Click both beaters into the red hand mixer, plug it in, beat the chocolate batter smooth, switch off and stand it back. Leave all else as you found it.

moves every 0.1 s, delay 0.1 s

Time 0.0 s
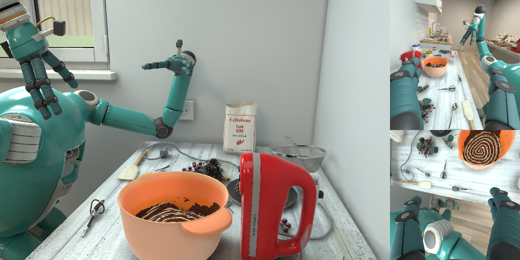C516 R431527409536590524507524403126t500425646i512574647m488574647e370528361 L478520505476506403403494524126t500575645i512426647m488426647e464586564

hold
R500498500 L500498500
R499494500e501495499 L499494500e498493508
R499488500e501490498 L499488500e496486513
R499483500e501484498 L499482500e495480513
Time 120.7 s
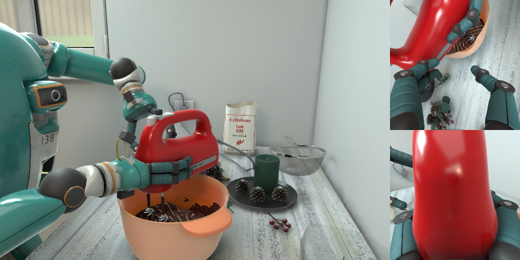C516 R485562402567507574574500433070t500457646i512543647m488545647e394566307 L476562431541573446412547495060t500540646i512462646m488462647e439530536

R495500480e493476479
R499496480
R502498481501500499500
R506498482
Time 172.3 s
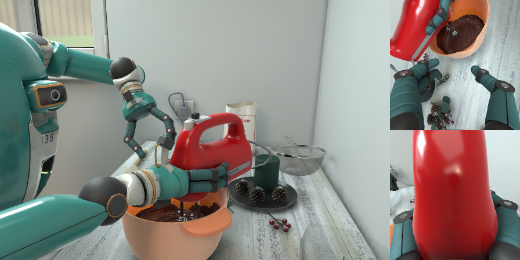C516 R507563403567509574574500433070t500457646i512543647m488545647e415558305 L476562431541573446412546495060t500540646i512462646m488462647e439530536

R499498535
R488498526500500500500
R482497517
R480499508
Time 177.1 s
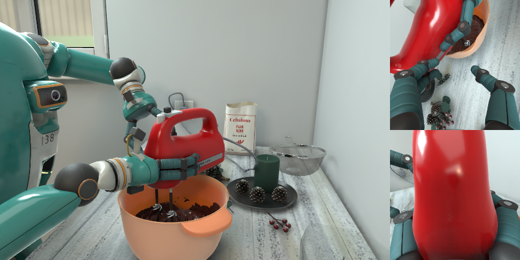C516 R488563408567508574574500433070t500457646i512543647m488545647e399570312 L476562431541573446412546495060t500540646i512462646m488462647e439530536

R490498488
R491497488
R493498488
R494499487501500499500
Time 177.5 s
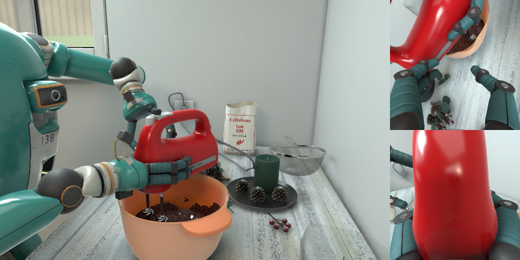C516 R485562402567507574574500433070t500457646i512543647m488545647e394565307 L476562431541573446412546495060t500540646i512462646m488462647e439530536

R495498487
R497498488
R498497488
R500498488
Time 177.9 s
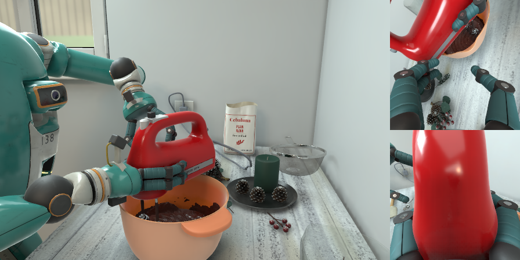C516 R484562397567507574574500433070t500457646i512543647m488545647e392559302 L476562431541573446412546495060t500540646i512462646m488462647e439530536

R501498488
R503498489501500499500
R504497490
R506497491
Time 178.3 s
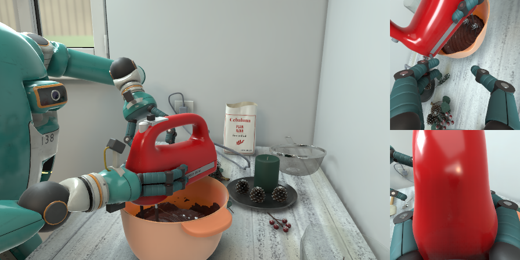C516 R485562392567506574574500433070t500457646i512543647m488545647e393552297 L476562431541573446412546495060t500540646i512462646m488462647e439530536

R508498491
R510498493
R511498495
R513498496
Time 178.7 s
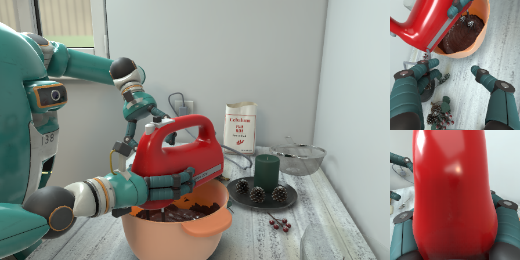C516 R490563389567506574574500433070t500457646i512543647m488545647e397548295 L476562431541573446412546495060t500540646i512462646m488462647e439530536

R515498498500500500500
R518498502
R520498506
R523497512499500500500
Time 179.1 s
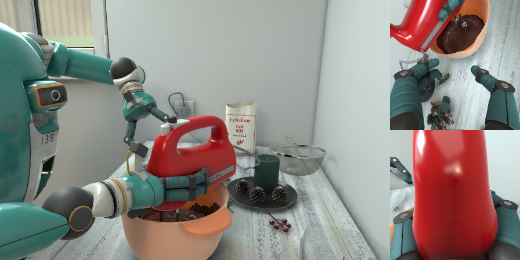C516 R498563391567507574574500433070t500457646i512543647m488545647e404547296 L476562431541573446412546495060t500540646i512462646m488462647e439530536

R523497516
R514497512
hold
R499498499
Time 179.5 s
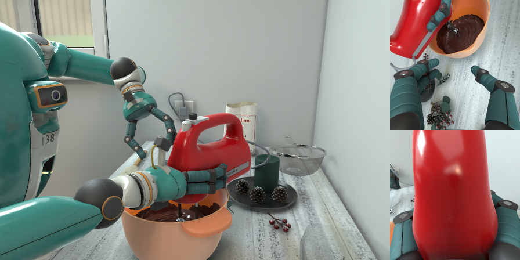C516 R504563395566508574575500433070t500457646i512543647m488545647e411551299 L476562431541573446412546495060t500540646i512462646m488462647e439530536

hold
hold
hold
hold
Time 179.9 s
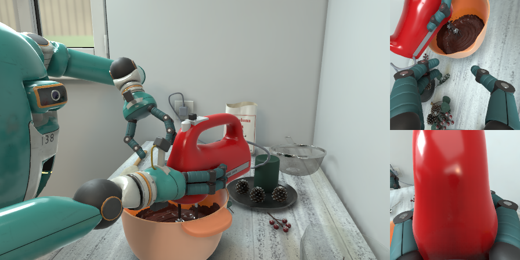C516 R503563394567507574574500433070t500457646i512543647m488545647e411551299 L476562431541573446412546495060t500540646i512462646m488462647e439530536

hold
hold
hold
hold
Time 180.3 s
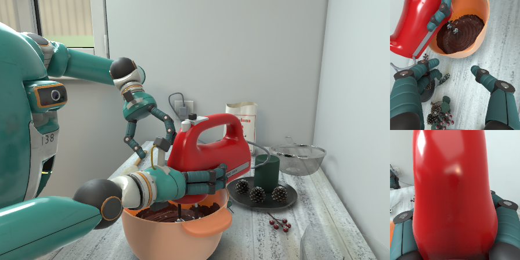C516 R503563394567507574574500433070t500457646i512543647m488545647e411551299 L476562431541573446412546495060t500540646i512462646m488462647e439530536

hold
hold
hold
hold
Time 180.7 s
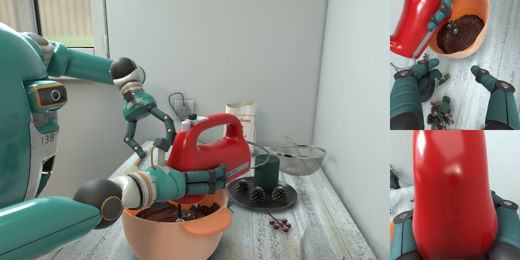C516 R503563394567507574574500433070t500457646i512543647m488545647e411551299 L476562431541573446412546495060t500540646i512462646m488462647e439530536

hold
hold
R506498509500500500500
R511498518
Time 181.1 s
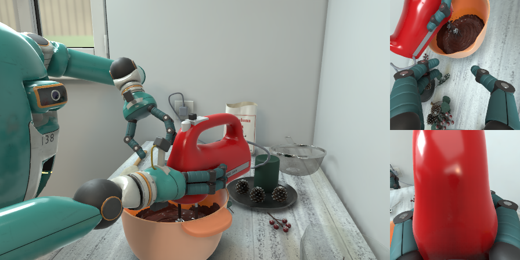C516 R505563397566508574575500433070t500457646i512543647m488545647e412552300 L476562431541573446412547495060t500540646i512462646m488462647e439530536

R511498522500500500500
R507498520
R503498517500500500500
R500498514
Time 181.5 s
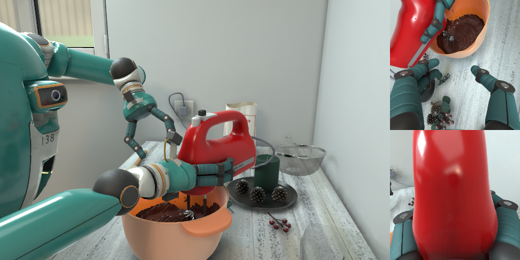C516 R508563404566508574575500433070t500457646i512543647m488545647e417561308 L476562431541573446412546495060t500540646i512462646m488462647e439530536

R498498512e502511511
R497498511500500500500e501510509
R496498510e499509509
R495498509e498509508
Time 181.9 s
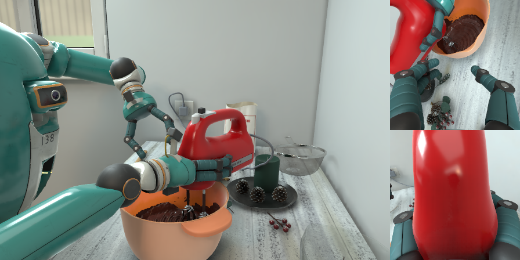C516 R507563410566509574575500433070t500457646i512543647m488545647e417565312 L476562431541573446412547495060t500540646i512462646m488462647e439530536

R494497507e497507507
R494499506e496507506
R494497505e496506505
R493498504500500500500e496506504
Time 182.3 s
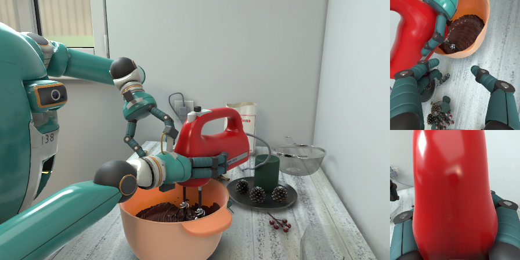C516 R505562412566509574575500433070t500457646i512543647m488545647e415568315 L476562431541573446412547495060t500540646i512462646m488462647e439530536

R493499503e495505503
R493497503e496504503
R493498502e495503502
R493498502e495503501
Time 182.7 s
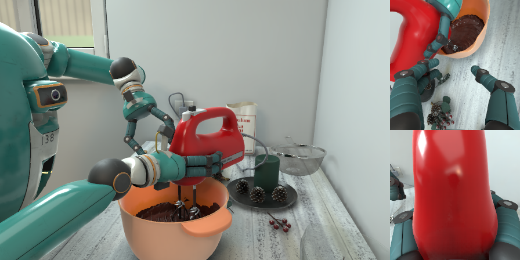C516 R502563413566510574575500433070t500457646i512543647m488545647e413570316 L476562431541573446412546495060t500540646i512462646m488462647e439530536

R493497501e495502501
R493498500e494503501
R493498500e493503501
R493498500e492504502
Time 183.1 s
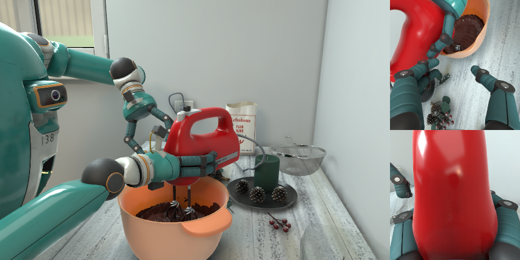C516 R499563413566509574575500433070t500457646i512543647m488545647e410572317 L476562431541573446412547495060t500540646i512462646m488462647e439530536

R493498499
R493498499
R493497499501500499500
R493498498
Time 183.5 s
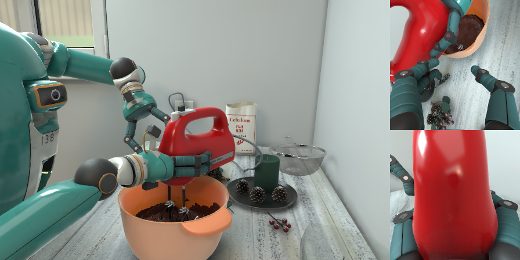C516 R496563413566509574574501433070t500457646i512543647m488545647e407573317 L476562431541573446412546495060t500540646i512462646m488462647e439530536

R493498497
R493498497
R493498497
R494498497
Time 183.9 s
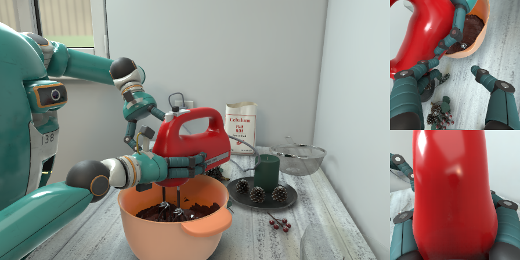C516 R493562411566509574574500433070t500457646i512543647m488545647e404572315 L476562431541573446412546495060t500540646i512462646m488462647e439530536

R494498497
R493498497501500499500
R494498496
R494498496
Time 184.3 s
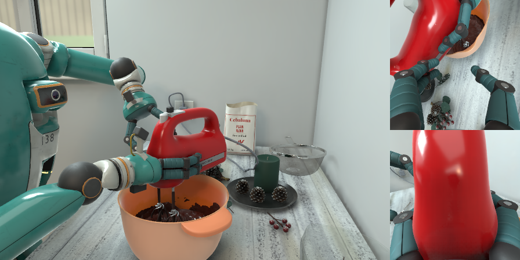C516 R491563410567508574574500433070t500457646i512543647m488545647e401571314 L476562431541573446412546495060t500540646i512462646m488462647e439530536

R494498495
R495498495
R495498495
R495498495
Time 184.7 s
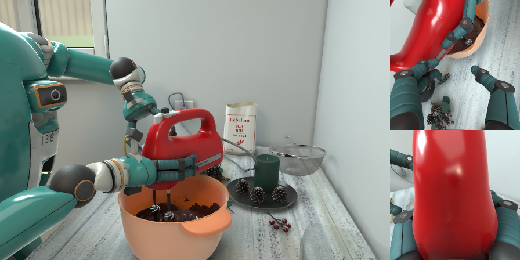C516 R489563408567508574574501433070t500457646i512543647m488545647e398570312 L476562431541573446412546495060t500540646i512462646m488462647e439530536

R495497495
R495497495
R495498495501500499500
R496499494
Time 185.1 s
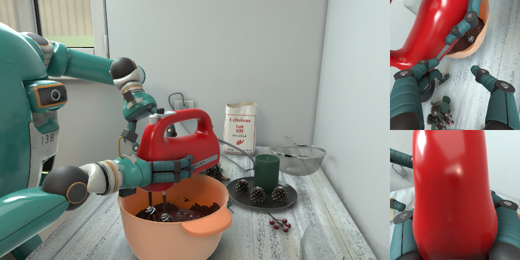C516 R487562406567507574574500433070t500457646i512543647m488545647e396568309 L476562431541573446412546495060t500540646i512462646m488462647e439530536

R496498494
R496498494
R496498494
R497498494
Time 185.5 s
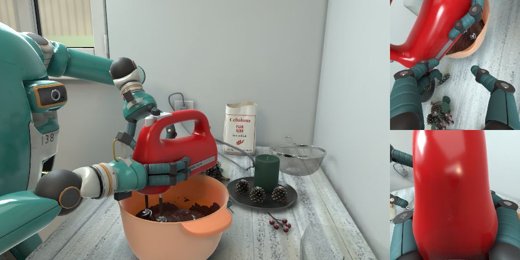C516 R485562403567507574574500433070t500457646i512543647m488545647e394565307 L476562431541573446412546495060t500540646i512462646m488462647e439530536

R497498494
R497497493
R498498493501500499500
R498498494
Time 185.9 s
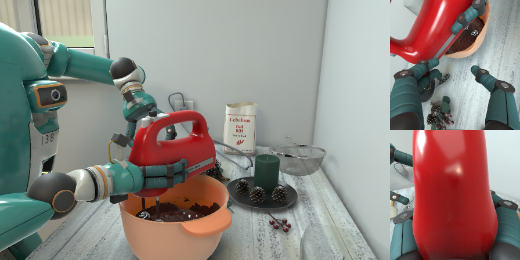C516 R484562399567506574574500433070t500457646i512543647m488545647e393561304 L476562431541573446412546495060t500540646i512462646m488462647e439530536

R499498494
R499497493
R500498493
R500499493
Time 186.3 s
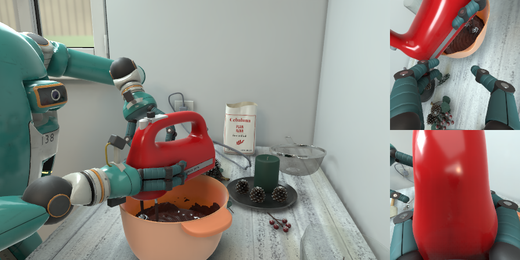C516 R484562397567506574574500433070t500457646i512543647m488545647e392558301 L476562431541573446412546495060t500540646i512462646m488462647e439530536

R500498493
R500498493
R501498493
R502498494
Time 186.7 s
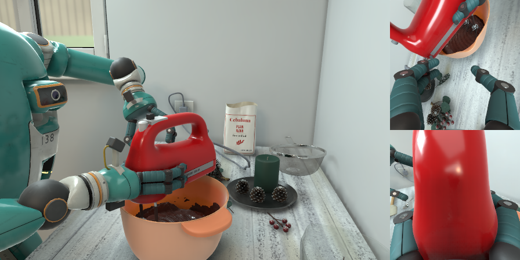C516 R484562394567506574574500433070t500457646i512543647m488545647e392554298 L476562431541573446412546495060t500540646i512462646m488462647e439530536

R503498494
R504498494
R505498494
R505497494501500499500
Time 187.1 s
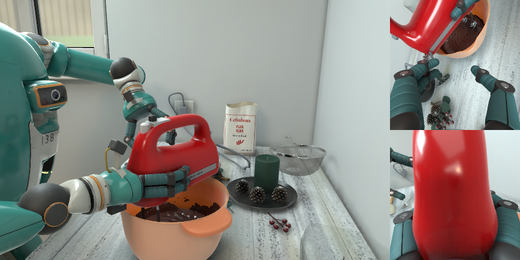C516 R486562391567506574574500433070t500457646i512543647m488545647e394550296 L476562431541573446412546495060t500540646i512462646m488462647e439530536

R506498495
R508498496
R509498496
R511497497
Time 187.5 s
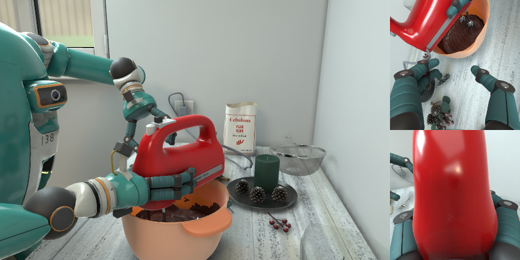C516 R490562389567506574574500433070t500457646i512543647m488545647e397547295 L476562431541573446412546495060t500540646i512462646m488462647e439530536

R513498499500500500500
R514498501
R516498504
R519498508499500500500
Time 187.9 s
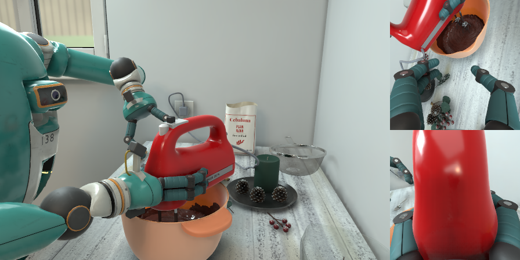C516 R497562390567506574575500433070t500457646i512543647m488545647e403547295 L476562431541573446412546495060t500540646i512462646m488462647e439530536

R520498512
R519497514
R511498510
hold
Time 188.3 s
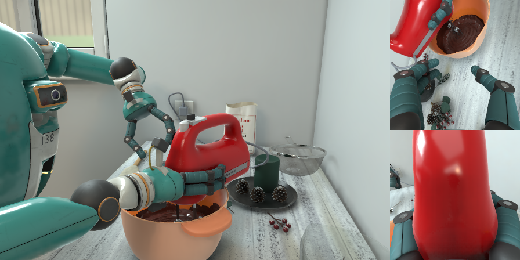C516 R503563395566507574575500433070t500457646i512543647m488545647e411551299 L476562431541573446412546495060t500540646i512462646m488462647e439530536

hold
hold
hold
hold
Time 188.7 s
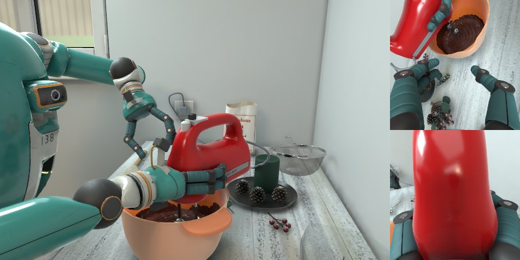C516 R503563395566507574575500433070t500457646i512543647m488545647e411551299 L476562431541573446412546495060t500540646i512462646m488462647e439530536

hold
hold
hold
hold
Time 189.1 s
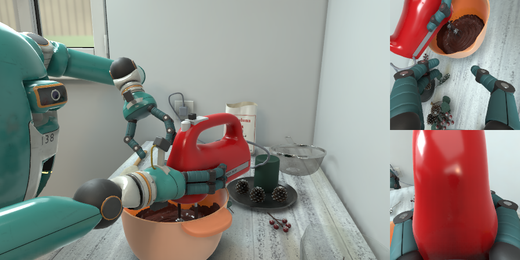C516 R503562395566507574575500433070t500457646i512543647m488545647e411551299 L476562431541573446412546495060t500540646i512462646m488462647e439530536

hold
hold
hold
hold
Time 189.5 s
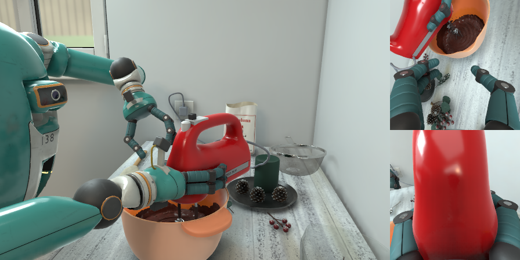C516 R503563395566507574575500433070t500457646i512543647m488545647e411551299 L476562431541573446412546495060t500540646i512462646m488462647e439530536

hold
hold
hold
hold
